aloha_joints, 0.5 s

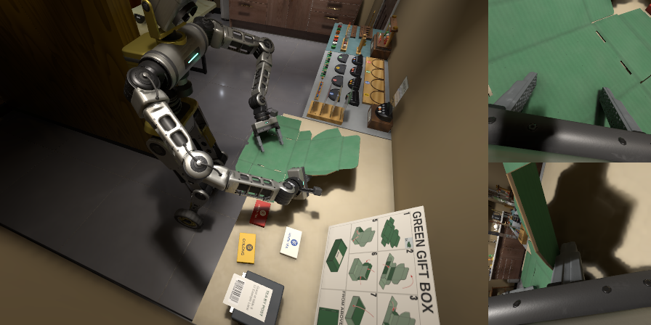R joints 57 30 -70 47 138 -46 -39, 625 -133 860, 39 81 -44, 42 -58 -70, 0. L joints 68 34 -107 109 14 -39 68, 445 1 838, 53 -53 -67, -71 -71 0, 92. Torso joints 434. Base. Camera 524 -701 1574, -18 60 -78, 95 31 2
[1.190, 0.594, -1.872, 1.905, 0.251, -0.676, 1.184, 0.83, 0.988, 0.526, -1.223, 0.818, 2.417, -0.798, -0.686, 0.00, 0.434, 0.000, 0.000, 0.000]

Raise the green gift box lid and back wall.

[1.185, 0.591, -1.887, 1.883, 0.282, -0.650, 1.178, 0.83, 0.895, 0.534, -0.980, 0.819, 2.444, -1.075, -0.904, 0.00, 0.433, 0.000, 0.000, 0.000]
